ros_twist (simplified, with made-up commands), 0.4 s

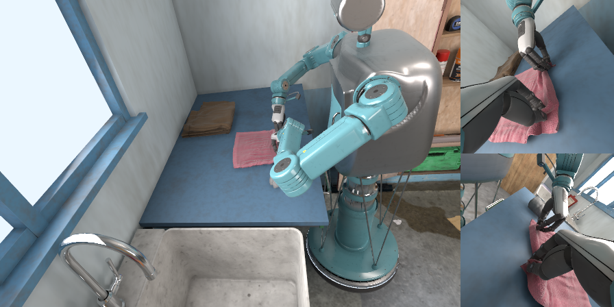R 341 -172 874, 1 7 -100, 24 97 7, 1, tips 18 38 124, 21 54 126, 9 54 126. L 343 -28 873, 3 -5 -100, -56 82 -6, 1, tips 14 -36 125, 21 -51 126, 6 -53 126. Base. Camera 316 922 1634, 20 -77 -61, -98 -12 -17

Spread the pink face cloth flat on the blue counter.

right_twist: {linear: {x: 0.000, y: 0.000, z: -0.009}, angular: {x: -0.02, y: 0.00, z: 0.00}}
right_gripper: {position: 0.000}
right_thumb: {thumb_x: 0.000, thumb_y: 0.000, thumb_z: 0.000}
right_index: {index_x: 0.000, index_y: 0.000, index_z: 0.000}
right_middle: {middle_x: 0.000, middle_y: 0.000, middle_z: 0.000}
left_twist: {linear: {x: -0.002, y: 0.000, z: -0.011}, angular: {x: 0.01, y: 0.02, z: -0.03}}
left_gripper: {position: 0.000}
left_thumb: {thumb_x: 0.000, thumb_y: 0.000, thumb_z: 0.000}
left_index: {index_x: 0.000, index_y: 0.000, index_z: 0.000}
left_middle: {middle_x: 0.000, middle_y: 0.000, middle_z: 0.000}
cmd_vel: {linear: {x: 0.000, y: 0.000}, angular: {z: 0.000}}
